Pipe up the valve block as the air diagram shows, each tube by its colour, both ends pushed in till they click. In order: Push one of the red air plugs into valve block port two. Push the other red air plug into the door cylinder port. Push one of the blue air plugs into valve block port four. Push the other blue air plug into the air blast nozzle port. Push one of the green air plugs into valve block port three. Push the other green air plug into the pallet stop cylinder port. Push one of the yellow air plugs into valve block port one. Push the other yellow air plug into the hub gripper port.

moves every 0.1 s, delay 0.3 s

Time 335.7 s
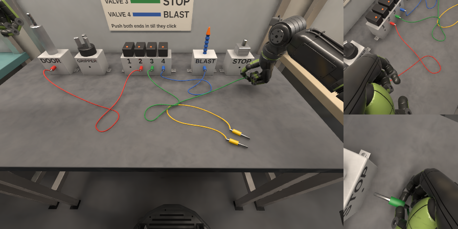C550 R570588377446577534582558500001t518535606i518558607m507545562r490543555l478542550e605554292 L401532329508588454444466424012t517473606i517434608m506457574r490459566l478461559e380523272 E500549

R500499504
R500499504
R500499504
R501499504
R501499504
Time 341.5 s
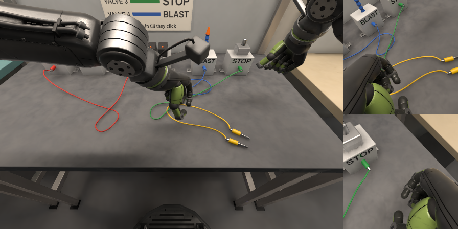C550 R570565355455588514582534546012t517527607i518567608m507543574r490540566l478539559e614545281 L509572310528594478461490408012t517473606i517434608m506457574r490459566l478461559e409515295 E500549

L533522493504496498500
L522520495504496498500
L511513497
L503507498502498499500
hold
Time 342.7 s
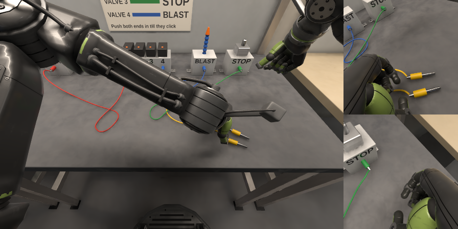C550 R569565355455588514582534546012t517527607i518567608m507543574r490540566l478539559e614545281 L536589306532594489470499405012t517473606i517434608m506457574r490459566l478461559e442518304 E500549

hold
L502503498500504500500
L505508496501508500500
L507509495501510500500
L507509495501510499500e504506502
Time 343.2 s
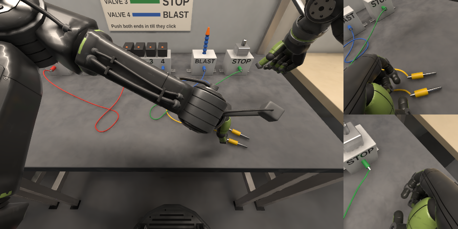C550 R569565355455588514582534546012t517527607i518567608m507543574r490540566l478539559e614545281 L536589306532594489470499405012t517473606i517434608m506457574r490459566l478461559e441519304 E500549

L507513494500506499500
L507516493500502500500
L505513493
L501508495
R498499499 L498505496
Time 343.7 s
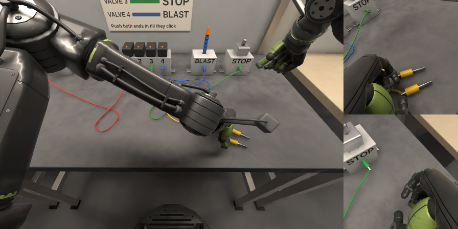C550 R569565355455588514582534546012t517527607i518567608m507543574r490540566l478539559e614545281 L540594304531594485456500410012t517473606i517434608m506457574r490459566l478461559e443522306 E500549

L498504497t500496500i500503500
L498503497t501495499i501504499m500500499r500500499
L499502498t500497500i500503500m500500501r500501500
L499502499t500495499i501505498m500500499r500500499
Lt501490496i502510495m500500497r500500497l501500497
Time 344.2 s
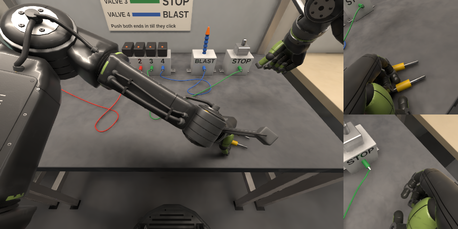C550 R569565355455588514582534546012t517527607i518567608m507543574r490540566l478539559e614545281 L541599302531594485456500410011t517472606i517434608m506457574r490459566l478461559e446526307 E500549

Lt501487495i502513494
Lt502484492i503515492m500500497r500500497
Lt501484493m500500497r500500497l501500498
Lt501484492i503515492m500500497l500499498
Li503516492m500500497r500500497l500500498
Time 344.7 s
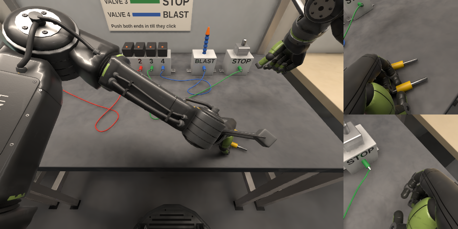C550 R569565355455588514582534546012t517527607i518567608m507543574r490540566l478539559e614545281 L541600301531594485456500410001t518465604i519441605m507457571r490460563l479461557e446527308 E500549

Lm500500497r500500497l500500498
Li503516491m500500497l500499498
L499499499m500500497r500499498l500499498
L499494499
L499486500500499500500m500499498r499499498l500499499
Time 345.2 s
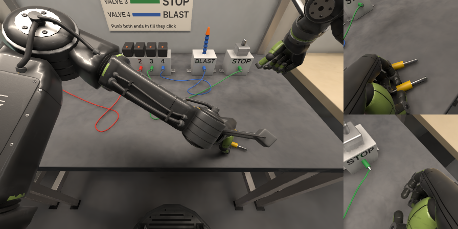C550 R569565355455588514582534546012t517527607i518567608m507543574r490540566l478539559e614545281 L541600301531594485456500410000t518464605i519441606m507457567r490460559l479460554e446527308 E500549

L496472502498496500500t501488493i502512493l500499499e495480492
L491461504497491501500t501492496i501508496r500499498l500499498
L483459509495487502500t500494497i501506497m500499499
L475464514494484502500t501493496i502507496r500498499
L469476520493482502500t501491495i502509496m500499500
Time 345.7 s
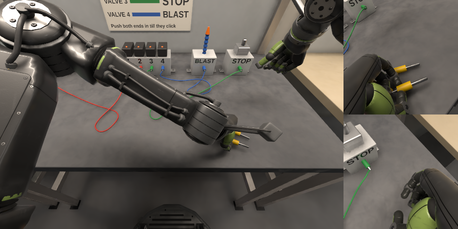C550 R569565355455588514582534546012t517527607i518567608m507543574r490540566l478539559e614545281 L540594302531594485458499409000t518464605i518441607m507456563r490459557l478458551e444522306 E500549

L466488522493482501500t502488493i502511494l500500501e475493494
L464496523493482501500t501489494i501510495
L463498523493482501500t501494497i501506497
L464499523493482500500i501506497
L464500523493482500500
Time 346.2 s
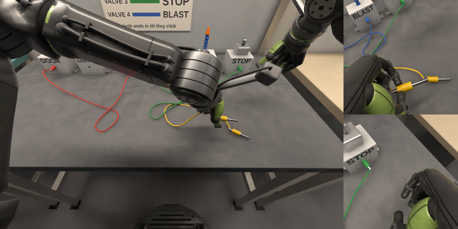C550 R569565355455588514582534546012t517527607i518567608m507543574r490540566l478539559e614545281 L527579311533593484487488402001t518464605i519441607m507455562r490457555l478458550e433513301 E500549

L464499523493483499500e477503495
L464499523493482499500
L464499523494482499500
L464500522494482498500
L464499523494482497500
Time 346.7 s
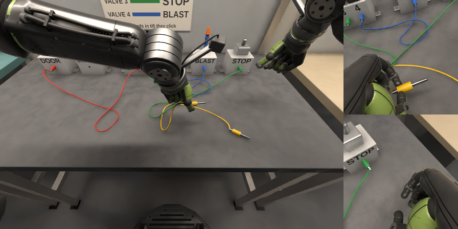C550 R569565355455588514582534546012t517527607i518567608m507543574r490540566l478539559e614545281 L508579323539591483519474405001t518465605i518441607m507455562r490457555l478458551e418515299 E500549

L464499522494482497500
L464499523494482497500e482505493
L464500523494483496500e484505493
L465499522495483496500
L464499522495482496500
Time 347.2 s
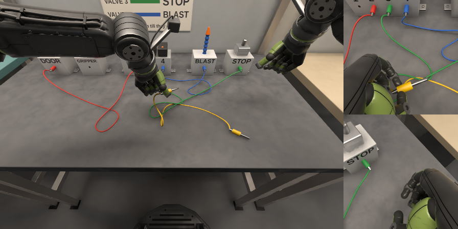C550 R569565355455588514582534546012t517527607i518567608m507543574r490540566l478539559e614545281 L490579336548587487548462421001t518465605i518441607m507455562r490457555l478458551e406519295 E500549

L464499523496482495500
L464500523496482495500
L464500523496482495500
L465499523497482494500e492505496
L467499523497482494500
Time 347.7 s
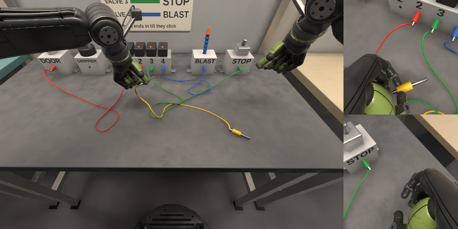C550 R569565355455588514582534546012t517527607i518567608m507543574r490540566l478539559e614545281 L471579350558582496567451444001t518465605i518441607m507455562r490457555l478458551e398523292 E500549

L471500523498482494500
L477505523498482494500
L485511522498482494500t501492496i501507497
L493518519499482494500
L498522515500483494500t501490495i502509496
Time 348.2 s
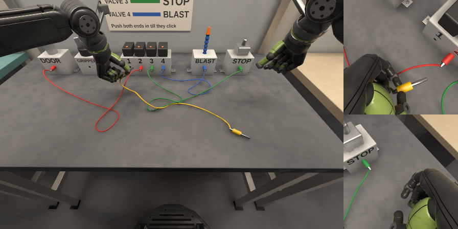C550 R569565355455588514582534546012t517527607i518567608m507543574r490540566l478539559e614545281 L453579365565574514575439475001t518465605i518441607m507455562r490457555l478458551e393527290 E500549

L500518510500486494500t501491495i502508496
L500511505500489496500t501493496i501506497
L499505501500494498500
hold
L500499499
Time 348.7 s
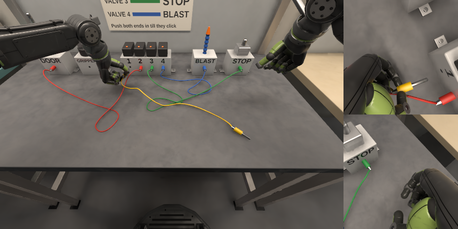C550 R569565354455588514582534546012t517527607i518567608m507543574r490540566l478539559e614545281 L450588374567568531572431497001t518465605i519442607m507455562r490457555l478458551e395532293 E500549

hold
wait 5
L501498500
L501498502
L501498504
L501499504e506498504
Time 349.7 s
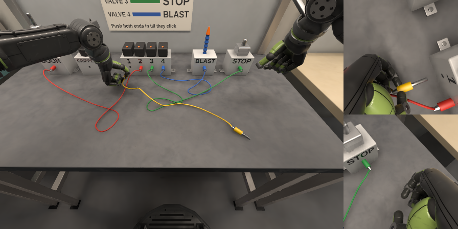C550 R569565354455588514582534546012t517527607i518567608m507543574r490540566l478539559e614545281 L450589374566567534571430500001t518465605i518441607m507455562r490457555l478458551e395533294 E500549

L502499504
L502498505
L501498505
L500499504
L500499504
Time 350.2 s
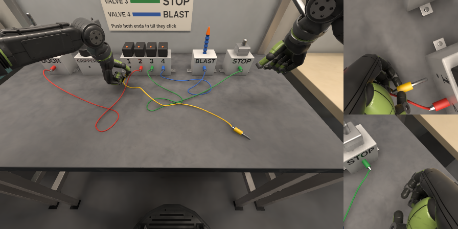C550 R569565354455588514582534546012t517527607i518567608m507543574r490540566l478539559e614545281 L451589377566567534571429500001t518465605i518441607m507455562r490457555l478458551e397532295 E500549

L500499504
L500499504
L500499504
L500498504
L500498504
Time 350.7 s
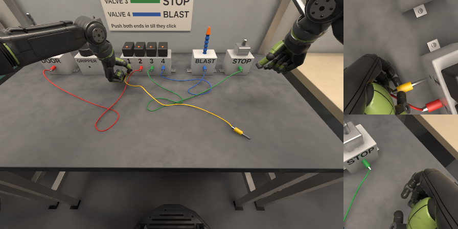C550 R569565354455588514582534546012t517527607i518567608m507543574r490540566l478539559e614545281 L451589380566567534571430500001t518465605i518441607m507455562r490457555l478458551e399533297 E500549

hold
L499499500
hold
hold
L499499503
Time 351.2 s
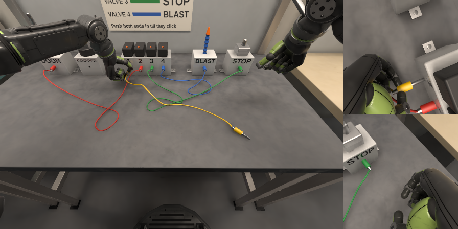C550 R569565354455588514582534546012t517527607i518567608m507543574r490540566l478539559e614545281 L452589382566567534571429500001t518465605i518441607m507455562r490457555l478458551e401534298 E500549

L500499507
L500499509
L500499509i502507496
L500498509t501491496i502509495
L500498508t502489494i502511494
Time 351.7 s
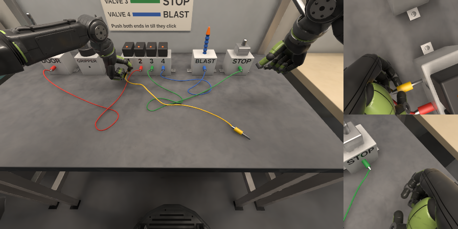C550 R569565354455588514582534546012t517527607i518567608m507543574r490540566l478539559e614545281 L451589384566567534571429501001t518465605i518441607m507455562r490457555l478458551e402534299 E500549

L500498508t502487493i502513493
L500498509t504485492i503514492
L499498510t504484491i503516490
L499498511
L499498510
